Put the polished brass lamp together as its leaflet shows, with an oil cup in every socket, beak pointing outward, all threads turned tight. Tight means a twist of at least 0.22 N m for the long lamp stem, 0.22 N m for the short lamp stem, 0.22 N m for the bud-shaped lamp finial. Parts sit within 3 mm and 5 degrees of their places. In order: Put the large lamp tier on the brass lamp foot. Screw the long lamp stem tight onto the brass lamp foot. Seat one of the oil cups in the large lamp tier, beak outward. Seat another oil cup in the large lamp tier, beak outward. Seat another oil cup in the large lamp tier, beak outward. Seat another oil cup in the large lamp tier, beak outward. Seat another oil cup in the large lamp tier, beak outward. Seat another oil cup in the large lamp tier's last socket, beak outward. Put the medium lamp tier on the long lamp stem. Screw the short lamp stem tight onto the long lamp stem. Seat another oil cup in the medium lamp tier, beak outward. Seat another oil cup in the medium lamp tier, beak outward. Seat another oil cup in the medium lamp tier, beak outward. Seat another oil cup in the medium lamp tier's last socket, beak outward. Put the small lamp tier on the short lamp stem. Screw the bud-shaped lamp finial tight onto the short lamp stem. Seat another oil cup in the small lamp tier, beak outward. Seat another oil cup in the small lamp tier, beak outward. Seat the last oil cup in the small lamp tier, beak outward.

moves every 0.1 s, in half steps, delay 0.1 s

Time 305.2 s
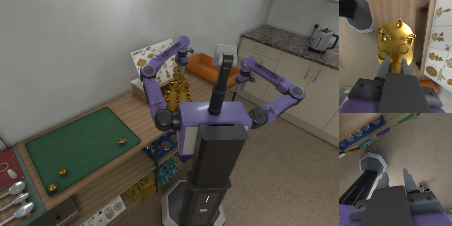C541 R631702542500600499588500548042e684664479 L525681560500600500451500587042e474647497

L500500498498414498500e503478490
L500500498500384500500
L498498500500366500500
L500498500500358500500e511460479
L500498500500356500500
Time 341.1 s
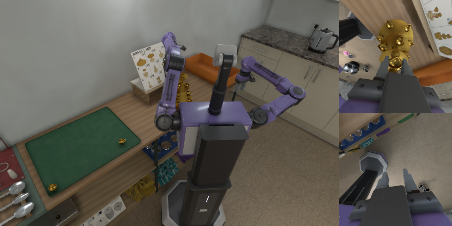C541 R631702542500600499588500548042e684664479 L514676561521598500505499600036e510619477

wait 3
L500498498
hold
hold
L500498500
hold
hold
L504512500498502500500
L510524499
L512532499
L510532501e500502504
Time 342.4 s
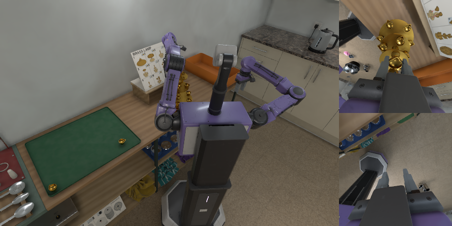C541 R631702542500600500588500548042e684664479 L515677561521598499506500600036e510620478

L506526502e494500502
L504520500500502500500e488500503
Le492500501
hold
L500500500
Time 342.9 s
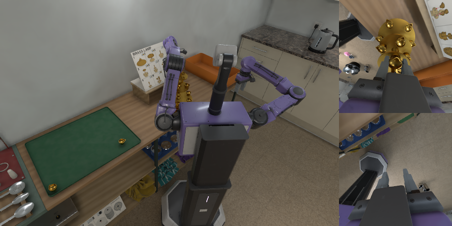C541 R631702542500600499588500548042e684664479 L516683561521598498506500600036e509620478

hold
hold
L500498500500500500510
hold
L500496500
L500492500
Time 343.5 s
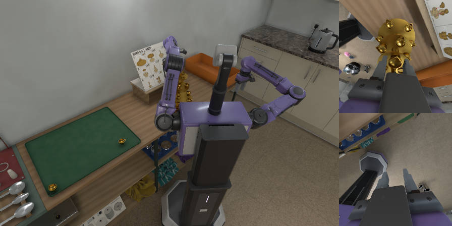C541 R631702542500600500588500548042e684664479 L516683561521598498507500600046e509620478

L500478500
L496464498
L480460495
L455464493502498500505
L417484488502494500500
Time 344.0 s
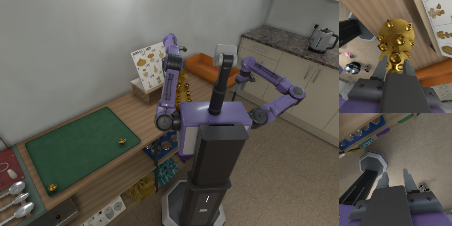C541 R631702542500600499588500548042e684664479 L514677561521598499506500600050e507619478

L380504480500492500503
L356524472500490500500
L345536463500488500500
L344544453500486500500
L346552443498484500500
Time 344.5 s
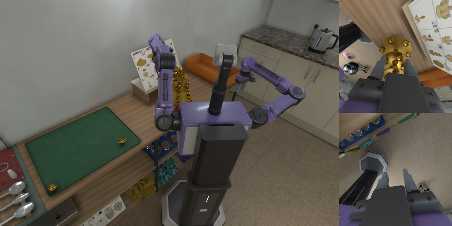C541 R631702542500600499588500548042e684664479 L487681555521598501499499600053e496616474

L351556434498484502500
L356562426500482502500e456490475
L366566415500482502500
L375568407500482500500
L386572396500482500500
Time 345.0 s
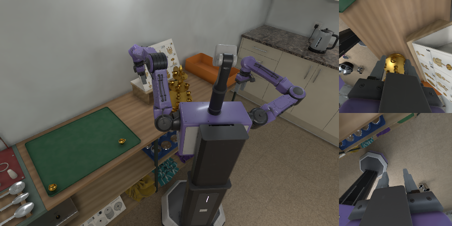C541 R631702542500600499588500548042e684664479 L459693540521598503487500599053e486614468

L396576389500480502500
L407580380498480502500e476494470
L417582374498482502500e499498492
L431584369498482500500e517502515
L440584364500482502500e518504521
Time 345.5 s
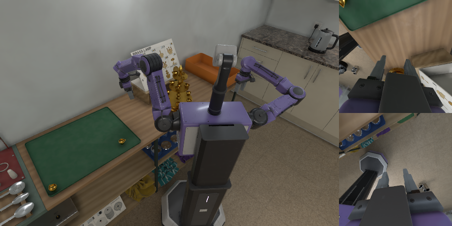C541 R631702542500600500588500548042e684664479 L440709516521598506474500597053e482613464

L450584361500482502500e510508521
L460584356500484502500e491508513
L469584352498486500500e481512515
L477584351498486500500e466512504
L486582353498488500500e454512495
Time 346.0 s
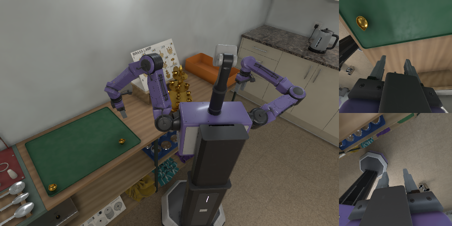C541 R631702542500600500588500548042e684664479 L433724490520598508465499594053e482614466

L494580358498488502500e448516498
L499570372e448518498
L502560392498494502500e451518493
L502544420498496500500e459514489
L504532444
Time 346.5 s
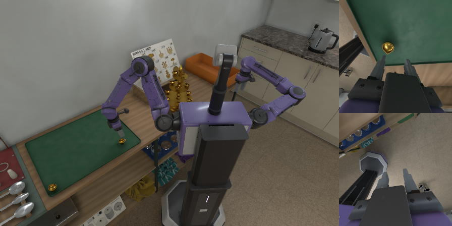C541 R631702542500600499588500548042e684664479 L432740463519598509458500591053e470618464

L502518468
hold
hold
hold
L500514500
L500528500500500502500
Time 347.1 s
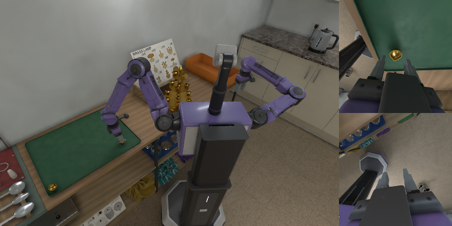C541 R631702542500600499588500548042e684664479 L432742459519598509458500591053e467619463

L500542500
L500546500
L500540500
L500530500
L500518500
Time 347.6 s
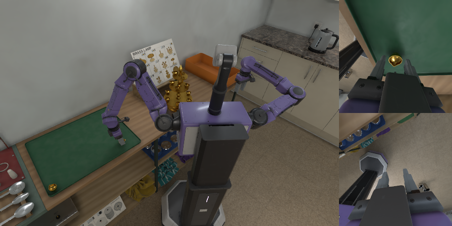C541 R631702542500600500588500548042e684664479 L432750459518598509458500591053e461622463

L500510500500500500460
L500504500500500500460
L500502500500500500465
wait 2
L500484502
L500464506500502500500
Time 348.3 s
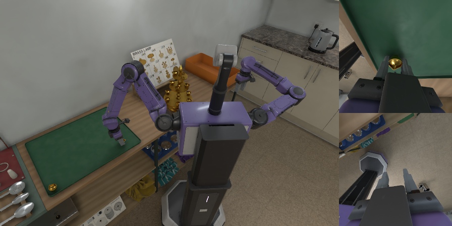C541 R631702542500600500588500548042e684664479 L432751459518598509458500591036e460623463

L508438526500512500500
L517422549500522500500
L532410578500538500500
L541404601500552498500
L550402615500562498500e615470516
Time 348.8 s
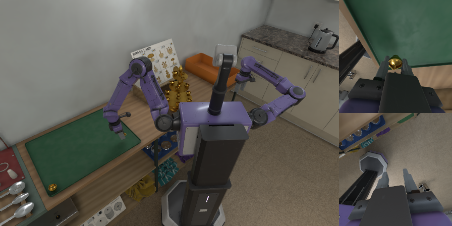C541 R631702542500600500588500548042e684664479 L435738467519598506470500595036e476616466

L555402620500568498500e609478508
L561402620500570498500e611488514
L567404620502570498500e603494511
L573404619502570498500
L578408617502570498500
